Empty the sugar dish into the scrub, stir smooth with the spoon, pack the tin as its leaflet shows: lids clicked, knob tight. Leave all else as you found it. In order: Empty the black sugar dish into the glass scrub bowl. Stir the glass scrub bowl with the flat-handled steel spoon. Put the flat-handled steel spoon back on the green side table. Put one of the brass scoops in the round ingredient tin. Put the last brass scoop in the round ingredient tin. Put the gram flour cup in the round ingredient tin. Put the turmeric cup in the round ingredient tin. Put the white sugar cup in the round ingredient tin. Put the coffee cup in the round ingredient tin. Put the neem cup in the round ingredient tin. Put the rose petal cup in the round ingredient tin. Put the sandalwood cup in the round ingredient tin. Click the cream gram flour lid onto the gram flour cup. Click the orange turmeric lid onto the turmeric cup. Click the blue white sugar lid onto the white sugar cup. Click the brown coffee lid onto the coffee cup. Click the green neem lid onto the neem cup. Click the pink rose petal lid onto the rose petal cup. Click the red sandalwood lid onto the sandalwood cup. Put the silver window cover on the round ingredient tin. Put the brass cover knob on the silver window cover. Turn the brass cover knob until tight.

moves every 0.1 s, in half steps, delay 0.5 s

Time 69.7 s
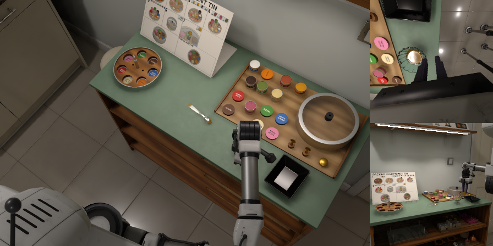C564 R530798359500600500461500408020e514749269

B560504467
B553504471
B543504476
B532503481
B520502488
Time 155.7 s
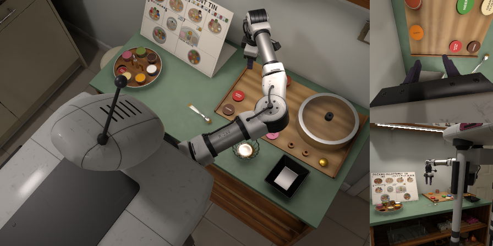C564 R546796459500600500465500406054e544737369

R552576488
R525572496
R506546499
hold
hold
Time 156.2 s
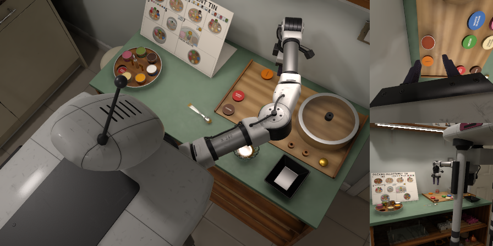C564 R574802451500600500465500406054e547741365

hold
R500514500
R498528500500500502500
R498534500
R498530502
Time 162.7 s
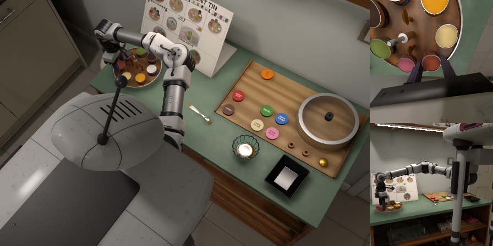C564 R404819479499600500465500406043e476745427

R502466498
R507432495
R523412483
R537412467500500500508
R556426452
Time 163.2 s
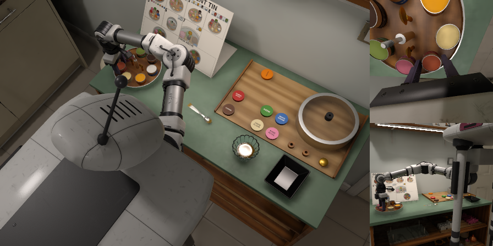C564 R404820479500600500465500406051e475746427

R570444438
R579462431
R582474428
R582484426
R584492426e595506446
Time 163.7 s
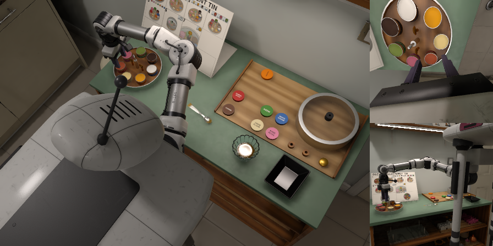C564 R409802474500600501465501406051e481736424

R584496426e594516442
R586500428498500502500
R588500430
R589500433
R593500435
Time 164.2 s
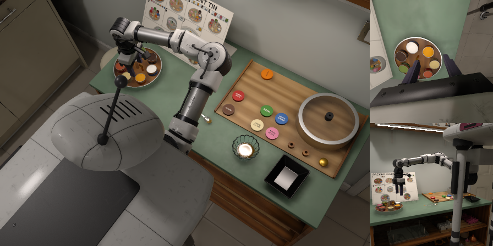C564 R430794456500600501465501406059e505726412

R594500440
R596500442
R597500446
R601500451
R602500455
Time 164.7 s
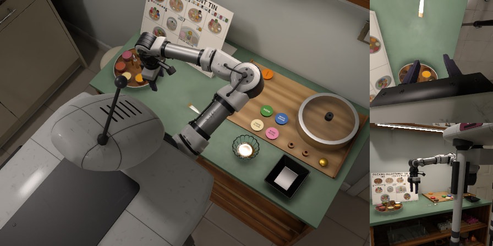C564 R452794438500600501465501406059e528728393

R601502459
R603500463
R604500465
R606500470
R607504472
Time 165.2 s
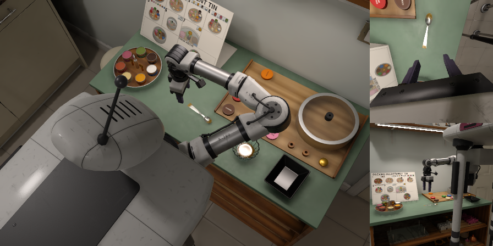C564 R478794423500600500465500406059e544729365

R607508474e496506422
R607514474
R605520476
R601534477
R594548478
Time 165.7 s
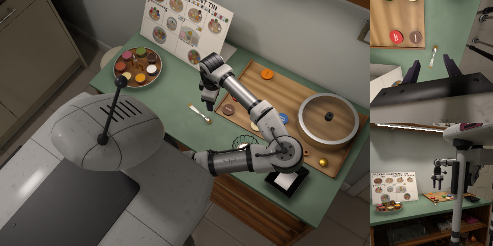C564 R506794414500600500465500406059e549734337

R582566482
R565580486
R540584492
R519576495
R506546499
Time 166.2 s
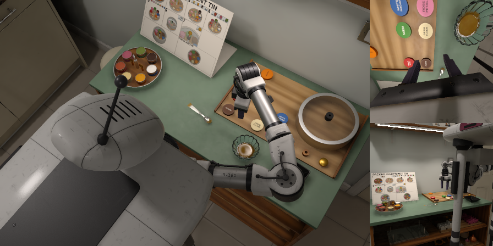C564 R533800407500600500465500406059e548739319

R500518500
hold
hold
R500512498
R502524498
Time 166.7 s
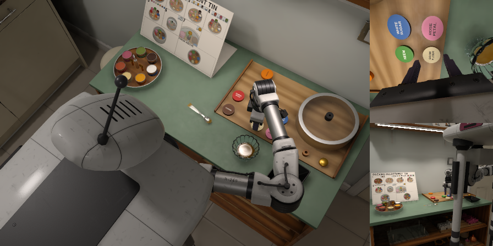C564 R546819404500600500465500406059e549749314

R500530498
R500528500
R498518500
hold
hold
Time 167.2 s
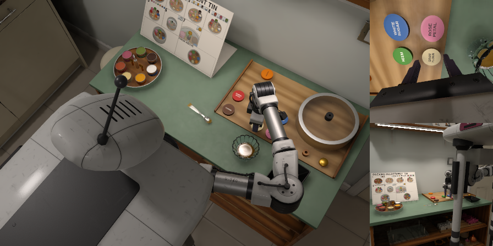C564 R546822404500600500465500406059e549751314

R500500500500500500478
hold
hold
hold
hold
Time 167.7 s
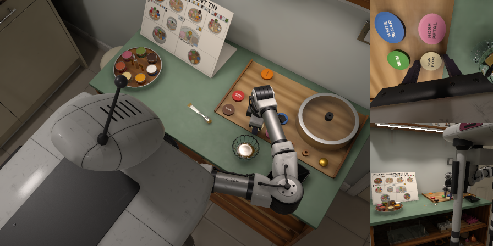C564 R546827403500600500465500406059e549753315

hold
R500494500
R491468505
R476440511
R448432522
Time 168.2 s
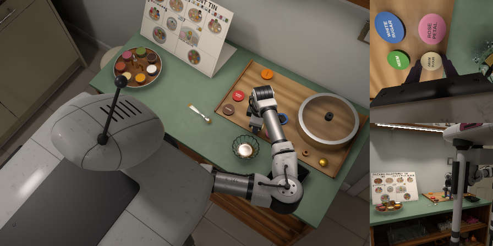C564 R546827403500600500465500406049e549753315

R422444535
R407460542
R402470544
R400478543
R400484545e505496586
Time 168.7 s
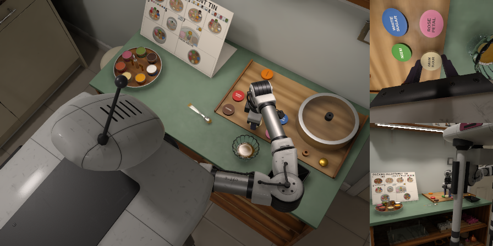C564 R542818405501600500465500406049e549750315

R398488547
R398492547
R398494545
R398494545
R398496545
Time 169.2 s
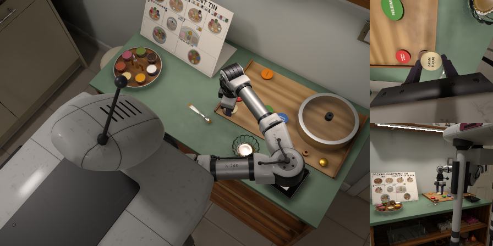C564 R517809416501600500465500406049e551744331

R398498547
R398500547
R398500547
R398500545
R398500545
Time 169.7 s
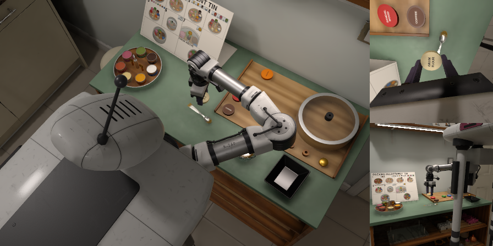C564 R491807429500600500465500406049e549742357

R398502545
R398502547
R398502547
R398500547
R398500547
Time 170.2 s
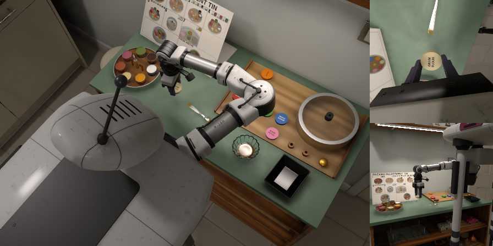C564 R463807441500600499465500406049e537741385

R398502547
R400504545
R404506544
R424512535
R450518525
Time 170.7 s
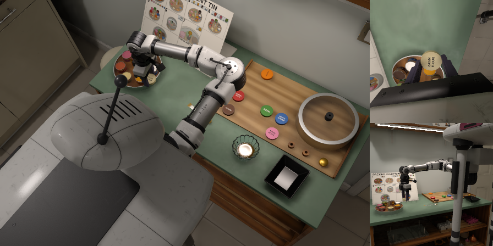C564 R436807454500600499465499406049e517741408

R476514512502500500500
hold
hold
hold
R502514500
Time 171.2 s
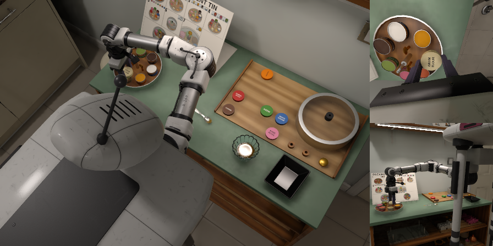C564 R413809464500600499465499406049e493744422

R502528498
R502534498
R500530500
R500528500
R500524500
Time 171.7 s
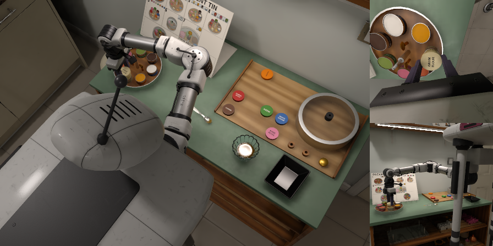C564 R411811465500600500465500406049e490745423

R500516500
hold
hold
R502504500
R502498500498500500510
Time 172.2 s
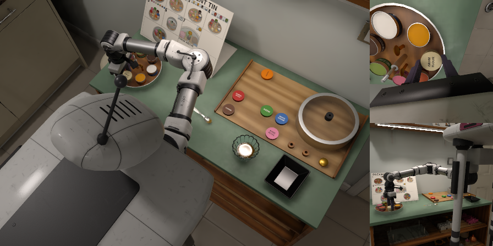C564 R411818465500600500465500406049e490748423

R502496500500500498507
R502496498500500498500
hold
hold
hold
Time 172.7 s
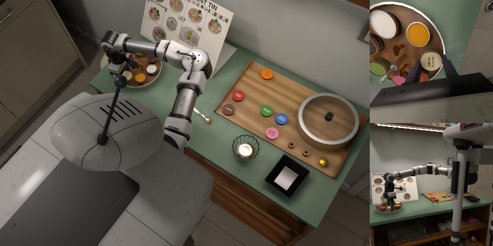C564 R411818465500600500465500406049e490749423

R502496500
R508468499
R523440497500500500503e526476488
R554434494
R582448490
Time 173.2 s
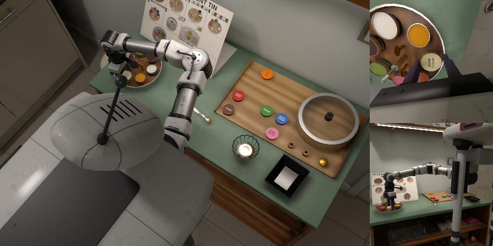C564 R411818465500600500465500406056e490748423

R599466487
R606478484
R608488484
R610494484
R610498484
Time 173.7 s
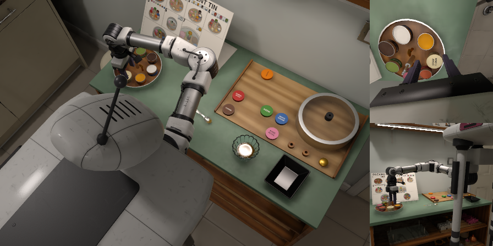C564 R419807464500600500465500406059e495744421

R609498486
R609498488
R609500490
R610500493
R610500495
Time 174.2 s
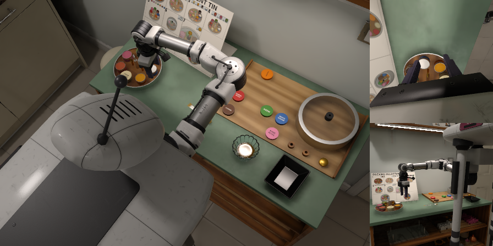C564 R447803460500600500465500406059e517740408

R610500497
R609502499e534514447
R611502501
R611502503
R610500507
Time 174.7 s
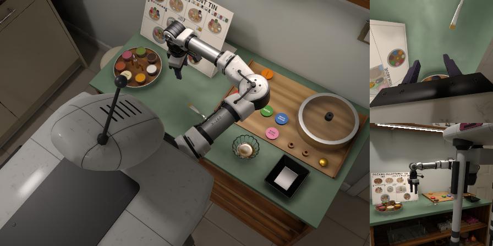C564 R476802457500600500465500406059e534740390

R610500509
R610500511
R609502513
R609506513500500500500
R609510515
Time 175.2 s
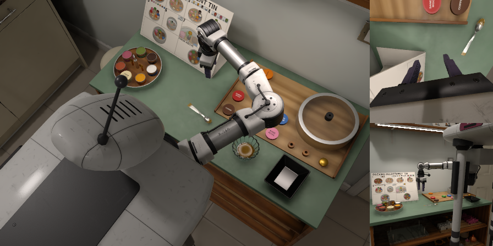C564 R505803457500600500465500406059e543743376

R607518514
R605526514
R597544513
R583560511
R555570508
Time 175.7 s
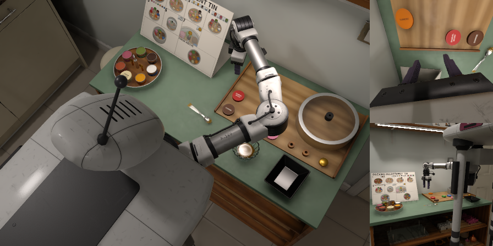C564 R534803460500600500465500406059e545744370

R530566505
R510542503
hold
R500500500500500500500
hold
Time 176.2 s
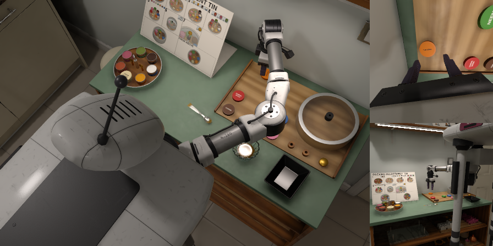C564 R559814462500600500465500406059e545751373

hold
R500520502
R500538502500500500478
R500532502
hold
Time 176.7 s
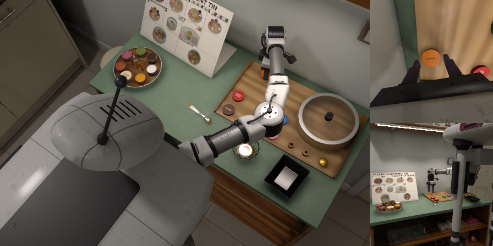C564 R562821463500600500465500406059e544755374

hold
R498494500
R490468498
R476440498500498500500
R445432500500494500500
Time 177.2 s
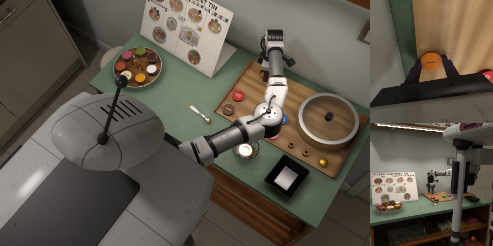C564 R562826463500600500465500406049e544758375

R417442499500490500500
R399458499498488500500
R393468498500488500500
R389478499500488500500
R389482499500488502500
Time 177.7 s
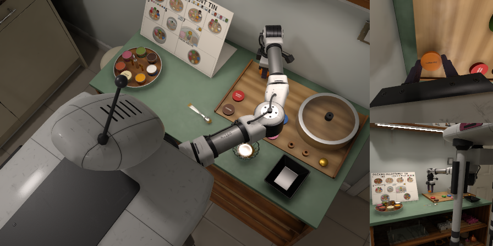C564 R558818463500600500466500406049e544755374

R389488499500488502500
R389492499500488502500
R389494499500488500500
R387494499500488500500
R389496497500488500500e480504537
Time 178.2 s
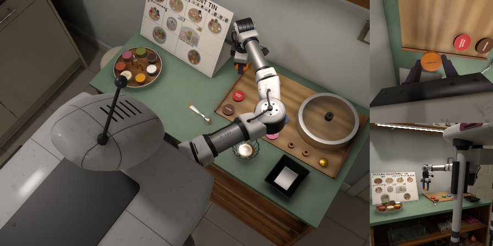C564 R531809463501600500476500403049e544748373

R389500497500486502500e475508545
R389502499500486502500
R387500499500488500500
R389500499500488500500
R389500499500486500500
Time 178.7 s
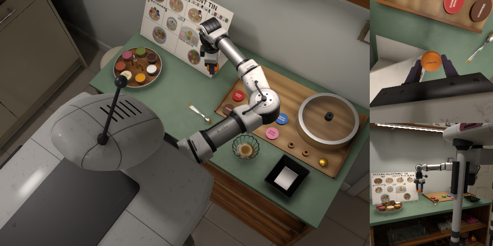C564 R502807463501600500487500401049e541745380

R389500499500488502500
R389500499500488502500
R389502499500488500500
R389504499500488500500
R389504499500488500500
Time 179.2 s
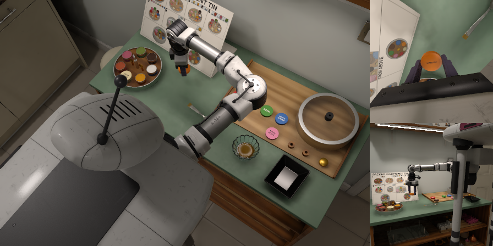C564 R472807463501600500499500400049e532745393

R395506498500488502500
R419514498502490500500
R448520498502494500500
R474514500
R492506501500498502500
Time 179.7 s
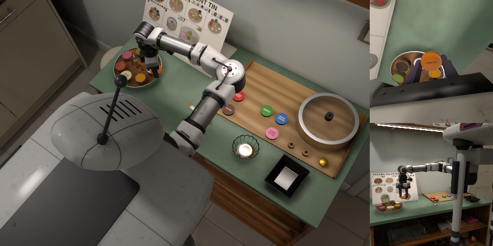C564 R443807463501600500510500400049e517745409

hold
hold
R498514500
R496530499
R496536499
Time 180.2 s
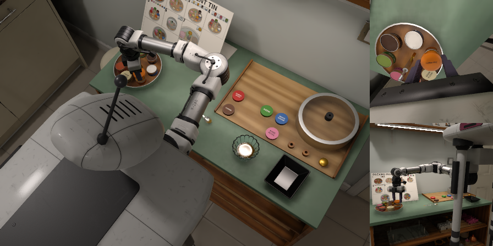C564 R427811463501600500516500401049e505747417

R498530500
R500526498
R500524498
R500516500
hold
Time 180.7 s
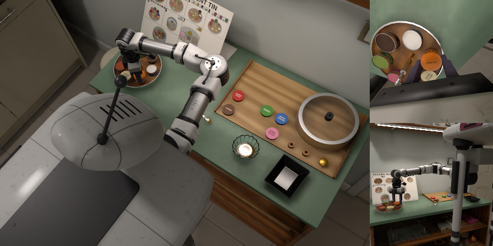C564 R427815462500600500517500401049e504749417

hold
R500504498
R500498498498500500510
R500496500498500500507
hold
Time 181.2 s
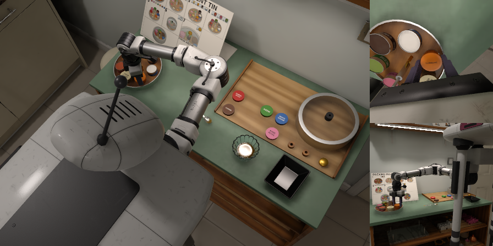C564 R426819462500600500517500401049e504751418

hold
hold
hold
R502494500
R510468498
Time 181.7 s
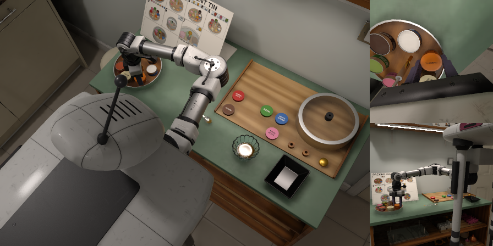C564 R426819462500600500517500401049e504751418

R525440496500500500503
R554434488
R582448482
R600466479
R607478478
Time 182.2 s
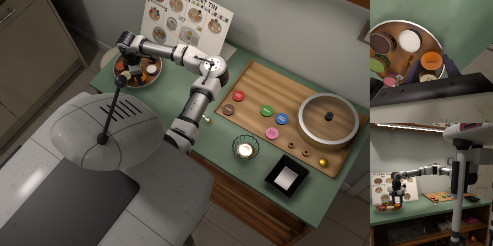C564 R427817462500600499517499401056e504751418

R609488476e575498431
R609494476e572506428
R609498476
R607498476
R607500472
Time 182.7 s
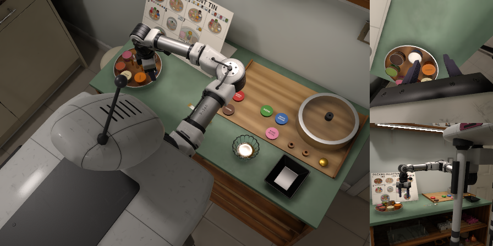C564 R445804458500600500517500401059e517743408

R608500470
R608500470
R606500468
R604500465
R605500463
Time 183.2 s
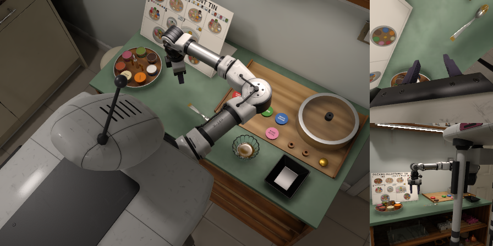C564 R474803452500600500517500401059e535744389

R605500461
R603500459
R602500457e516512420
R602500455
R602502453
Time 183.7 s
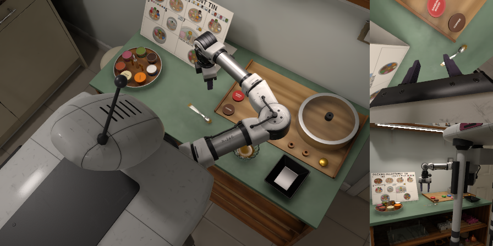C564 R502803443500600500517500401059e546744367

R601502451
R599504450
R599508450
R599516450
R596524452
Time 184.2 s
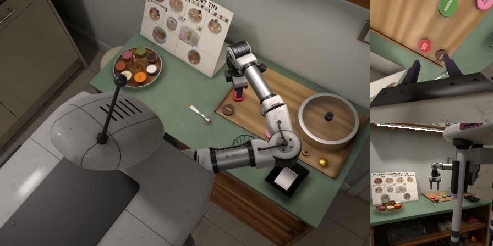C564 R529803431500600500517500401059e551746346

R590540455
R577556459
R555566472
R530562486
R511540494
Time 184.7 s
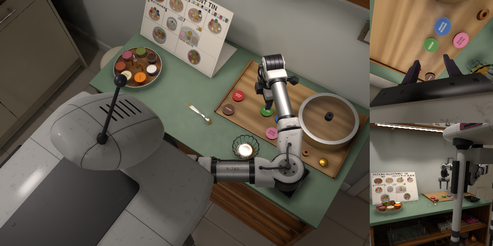C564 R555805418500600500517500401059e551748329

R502514498
hold
hold
R500500500
R500502500e500508500
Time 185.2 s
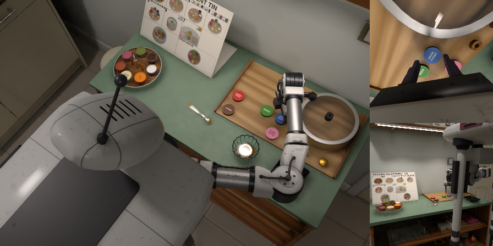C564 R570820410500600500517500401059e551755322

R500512498
R499524496500500502500
R501528496
R500526500
R500516502
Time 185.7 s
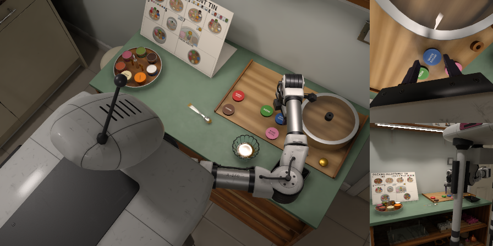C564 R570821410501600500517500401059e551756322

hold
hold
R500500498500500500478
hold
hold
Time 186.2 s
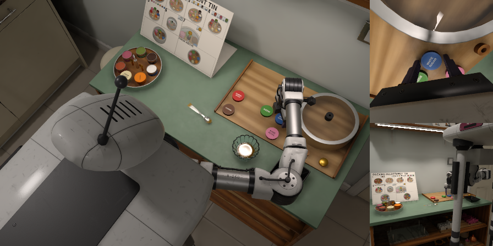C564 R570826409500600500517500401059e551759322

hold
R498494502
R489468506
R476440512500498500500
R450434523500494500500
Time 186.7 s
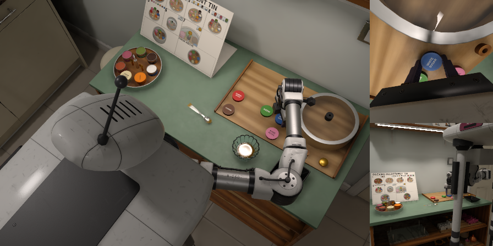C564 R570827409500600500517500401049e550760322

R426444533500492500500
R410458543500490500500
R404470546500488500500
R400478545500488502500
R400484545500488502500e503500557
